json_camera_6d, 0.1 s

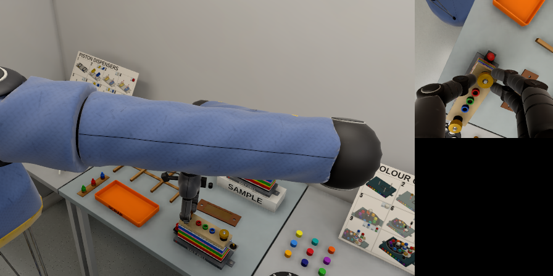R -63 238 1103, -8 81 58, 12 -57 82, 26, tips 0 -25 176, 15 23 178, -15 23 178. Base. Camera 948, 7 -82 -56
{"arm": {"position": [-0.063, 0.238, 1.103], "rotation": [-0.990, -0.130, 0.052, 0.117, -0.567, 0.815], "gripper": 0.026, "thumb": [0.000, -0.025, 0.176], "index": [0.015, 0.023, 0.178], "middle": [-0.015, 0.023, 0.178]}, "base": [0.000, 0.000, 0.000]}

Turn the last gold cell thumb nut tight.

{"arm": {"position": [-0.061, 0.238, 1.103], "rotation": [-0.955, 0.107, -0.278, -0.287, -0.573, 0.768], "gripper": 0.026, "thumb": [0.000, -0.024, 0.176], "index": [0.015, 0.023, 0.178], "middle": [-0.015, 0.022, 0.178]}, "base": [0.000, 0.000, 0.000]}
